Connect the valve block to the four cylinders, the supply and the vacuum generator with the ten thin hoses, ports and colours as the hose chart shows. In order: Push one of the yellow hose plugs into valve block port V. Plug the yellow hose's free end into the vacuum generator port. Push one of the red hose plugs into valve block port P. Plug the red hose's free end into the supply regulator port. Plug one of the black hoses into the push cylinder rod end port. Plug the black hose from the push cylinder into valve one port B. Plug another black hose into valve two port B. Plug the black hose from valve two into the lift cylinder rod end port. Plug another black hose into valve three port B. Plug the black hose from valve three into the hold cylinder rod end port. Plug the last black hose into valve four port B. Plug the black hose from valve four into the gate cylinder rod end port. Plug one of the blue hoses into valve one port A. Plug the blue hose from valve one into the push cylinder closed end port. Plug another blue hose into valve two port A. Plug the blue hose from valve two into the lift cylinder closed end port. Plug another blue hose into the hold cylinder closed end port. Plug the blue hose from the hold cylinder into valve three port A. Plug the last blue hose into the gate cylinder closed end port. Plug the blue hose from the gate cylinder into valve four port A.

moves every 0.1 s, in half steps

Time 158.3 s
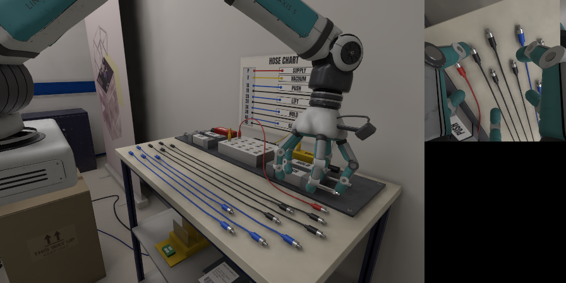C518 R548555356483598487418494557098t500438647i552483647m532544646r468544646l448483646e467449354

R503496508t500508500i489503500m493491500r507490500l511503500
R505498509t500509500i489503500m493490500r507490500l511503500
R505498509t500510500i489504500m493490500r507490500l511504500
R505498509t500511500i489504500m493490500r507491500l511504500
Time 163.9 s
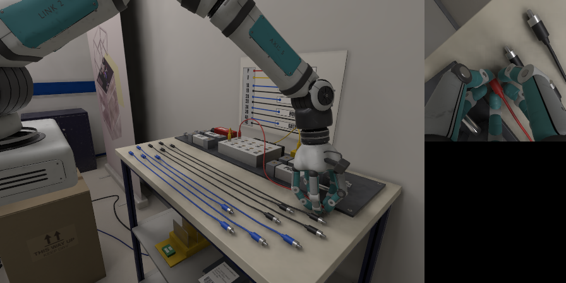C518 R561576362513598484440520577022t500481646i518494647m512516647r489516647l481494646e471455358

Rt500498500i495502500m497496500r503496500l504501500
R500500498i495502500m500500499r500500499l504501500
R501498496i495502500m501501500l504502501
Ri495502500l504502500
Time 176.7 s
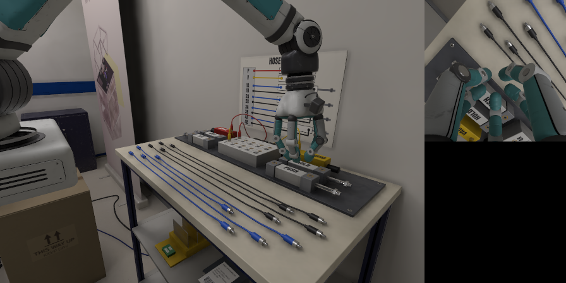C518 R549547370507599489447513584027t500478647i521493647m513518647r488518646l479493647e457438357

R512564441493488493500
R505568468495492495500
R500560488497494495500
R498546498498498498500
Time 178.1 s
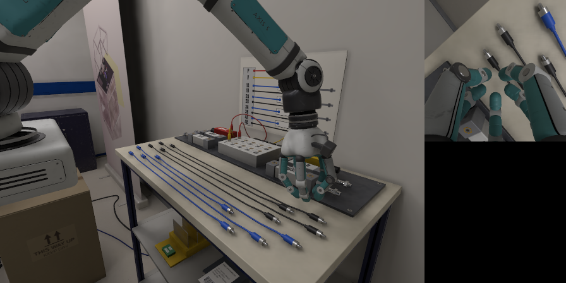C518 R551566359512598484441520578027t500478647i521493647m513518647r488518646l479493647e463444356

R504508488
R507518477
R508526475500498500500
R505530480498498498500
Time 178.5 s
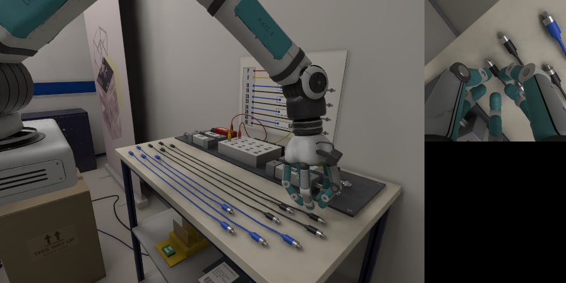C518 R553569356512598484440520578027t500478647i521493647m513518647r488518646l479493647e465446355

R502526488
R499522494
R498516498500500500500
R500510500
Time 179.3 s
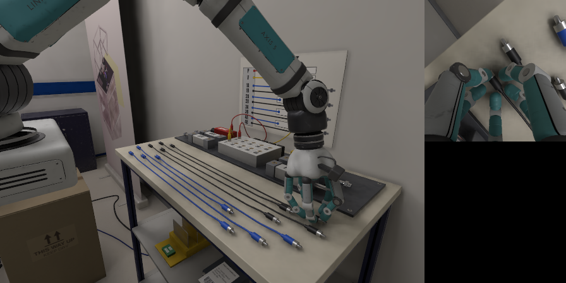C518 R554576354513598483440521577027t500479646i521493647m513518647r488518646l479493647e467450354

R501502494t500499500
R501502494t500501500i499501500m499498500r500499500l502501500
R501502494t500504500i495502500m497496500r502497500l505502500
R501500496t500499501m497496500
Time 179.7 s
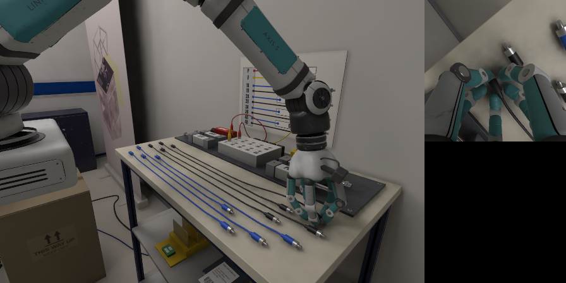C518 R555576352513598483440521577024t500481646i520494647m512516647r488517646l481494647e468450354

Ri495501500m497495500r502497501l505502500
R498500498i495502500m497495500r503496501l505502500
R500500498i495502500m496495500r503496500l505502500
R500500498t500499500i495502500m499499499r504494499l506502500
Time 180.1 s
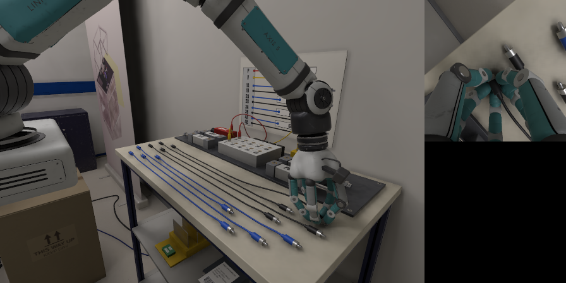C518 R555576352513598483440521577019t500479647i514496647m509512648r490513648l486496647e468450354

Ri494502500r500499499l501500500
R498498498t500503499i496501497m496495497r503496497l505501497
R498492498t500506498i492502494m492491495r506493495l509502494
R498486498t500505498i493501495m494492496r505494496
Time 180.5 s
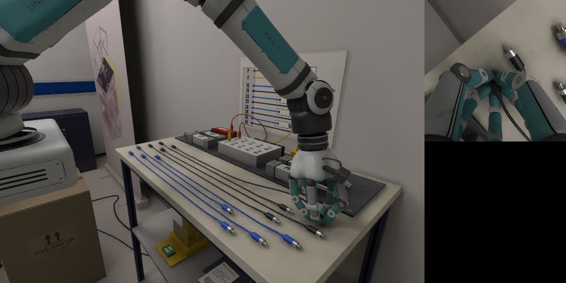C518 R555575352513598483440521577014t500481646i512496647m508510647r492511646l487496647e468450353

R498478500m496495497
R498476500r502497498l508502496
R498484500i493502496
hold
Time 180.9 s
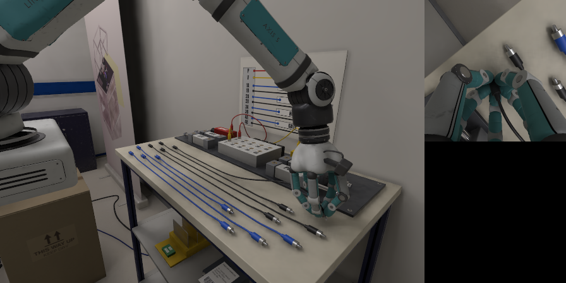C518 R555572352513598484440521577012t500482645i512496647m507509646r493510646l488496647e467448353

hold
R495486505m498496497
R488470510t500507497i485504491m494490493r506492494l516504490
R483452520502506502500t500514492i476507483m488482486r512484487l525507482
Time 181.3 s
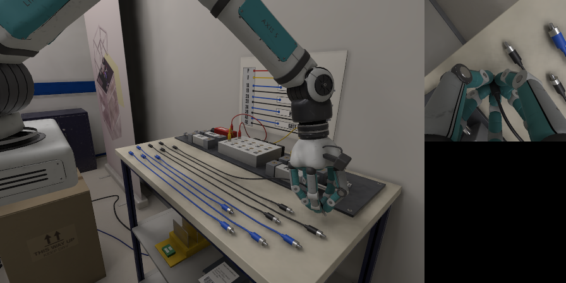C518 R554569353513598484440521577011t500482645i512496646m507509646r493509645l488496647e465446354

R480438527507514505500t500518489i471509477m485477481r515479482l530509476
R484422538515532508500t500518489i469509475m484477480r515479482l531509475
R491412547521548511500t500519487i467510472m483476477r516478480l534509471
R505416553527558512500m484476477r515478480
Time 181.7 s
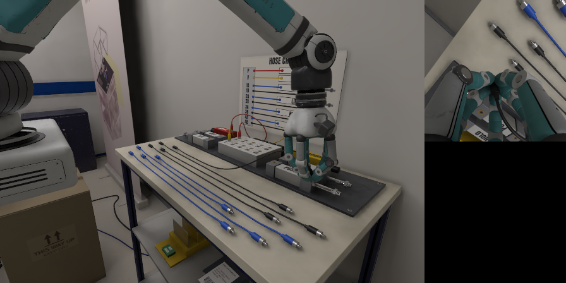C518 R551553362505600491459510591007t500484645i511496646m505507645r495508644l489497646e460441354

R520426557533564511500t500519487
R534436559535566507500i468510473l533509473
R544446561534564503500
R550464564531558498500
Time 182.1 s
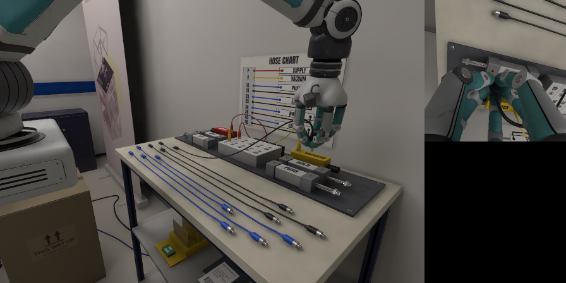C518 R558538376501599515506485599006t500484644i511496646m506507645r495507644l489497646e461443354

R550488564527550496500t500520487i469510474m481475475r517476477l532510474
R534524543519536495500
R517550521513522496500
R503554507
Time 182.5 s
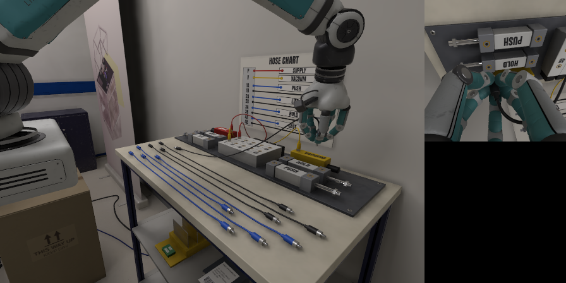C518 R566542386510596527532471590006t500484644i511496646m505507645r495507644l489497646e465447355

R500540500
R498522498
hold
hold
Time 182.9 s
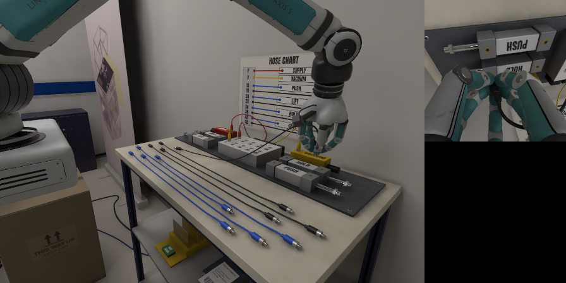C518 R566548386510595528533470590006t500484644i511497646m505507645r495507644l489497646e467449355

hold
R492518497500502498500
R487536494502502498500
R485544492504502499500
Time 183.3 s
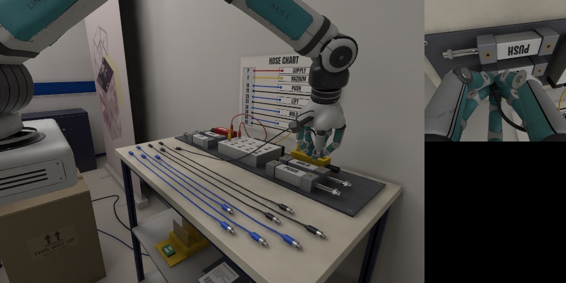C518 R565551386511595528533470589006t500484644i511497646m505507645r495507644l489497646e467449355

R489544494
R492536497500500498500
R496524499500500498500
R498512500
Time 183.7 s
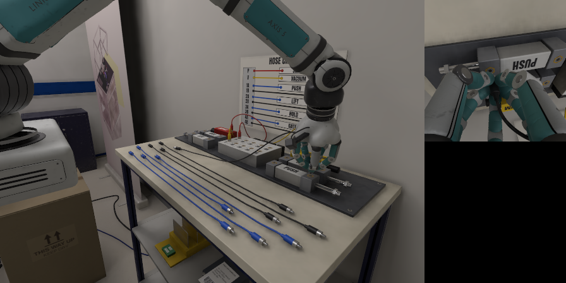C518 R564561385512595530533468589006t500484644i511496646m505507645r495507644l489497646e468450355

R498502498
hold
hold
R498498500
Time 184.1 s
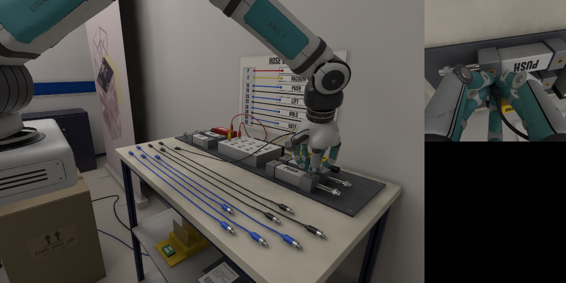C518 R564561385513595530533468588006t500484645i511497646m505507645r495507644l489496646e468451355

R498502500
R498508500
R498512500
R498514500
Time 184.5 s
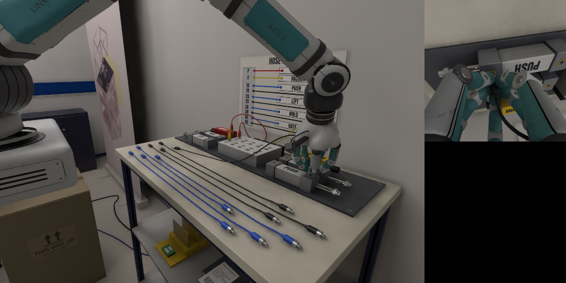C518 R564562385513595530533467588006t500484644i511497646m505507645r495507644l489497646e469451355

R498518500
R496522499
R496524499
R496524499
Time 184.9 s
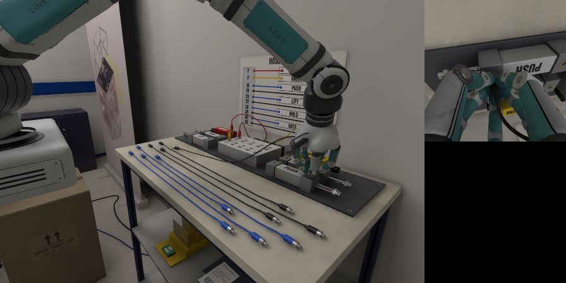C518 R564563385513594530533467588006t500485644i511498645m505507645r495507644l489497646e469452355

R496526499
R498522500
hold
hold
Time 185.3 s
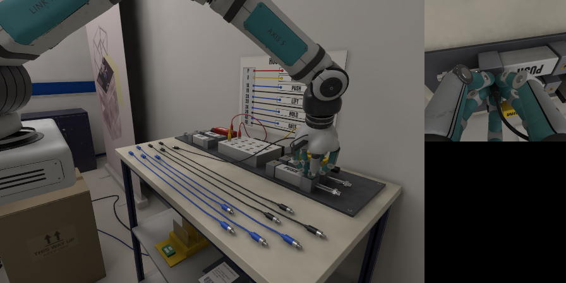C518 R564564385513594530533467588006t500485644i511497645m505507645r494507644l489497646e470453355

R498514500
R498506500
R498502500
R498498500
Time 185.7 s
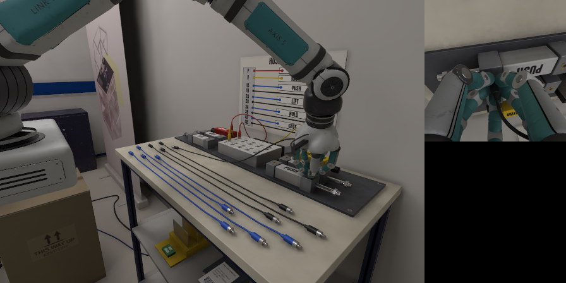C518 R564564385513595530533468589006t500485644i511497645m505507645r494507644l489497646e469452355

R498496500
R498494500
hold
hold
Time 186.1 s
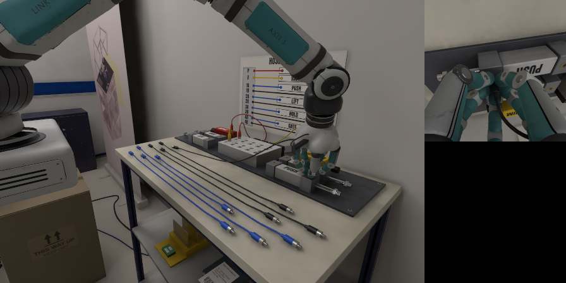C518 R564564385513595530533468589006t500484644i511497646m505507645r494507644l489497646e469452355

hold
R498502500500500498500
R498508500
R498514500500500498500
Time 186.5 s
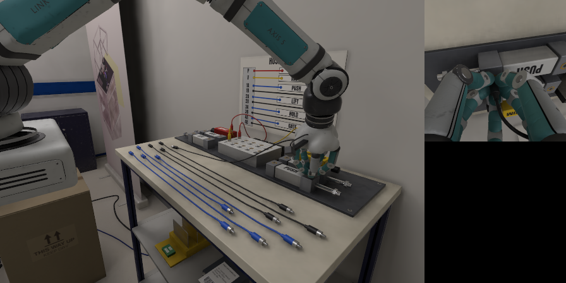C518 R564564385514594530533467589006t500484644i511497646m505507645r494507644l489497646e469452355

R498518500
hold
hold
R498512500
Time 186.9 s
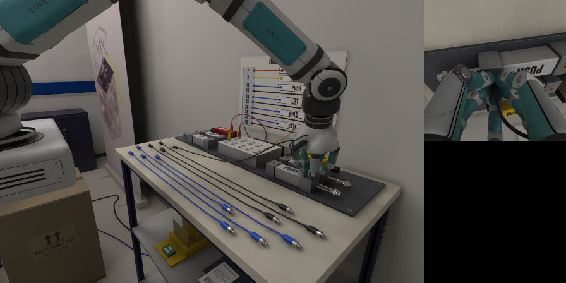C518 R564564385514594530533467588006t500485644i511497645m505507645r494507644l489497646e469452355

R498506500t500519487m482475475r517477477
R498504500t500514491i477507483m487483483r512484485l523507482
R498502500t500503498i495501495m498498495r502498496l506501494
R498500500t500495502i508497500m506509501r494509502l492497500
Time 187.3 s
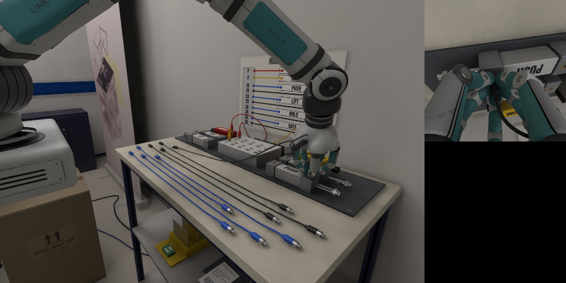C518 R564564385514594530533467589007t500484644i512497645m505508644r494508644l488496646e469452355

R498498500t500494502i510496501m508511502r492511503l490497501
Rt500493503i510496502m508511503r492511504l490496502
Rt500494503i505498502m504505502r496505502l495498502
Ri501500501m501501501r499501501l499500501
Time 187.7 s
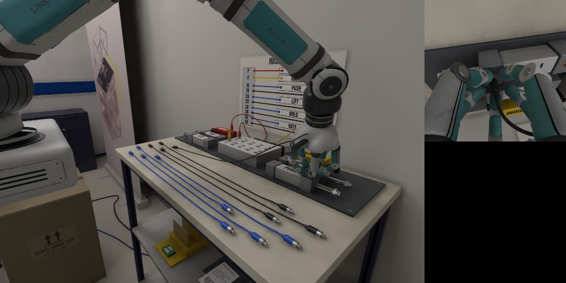C518 R564564385514594530533467588027t500481645i522493647m513518647r487519647l478493647e469451355

Rt500494503r501499500l501500500
hold
R496492497t500493502
R496466497
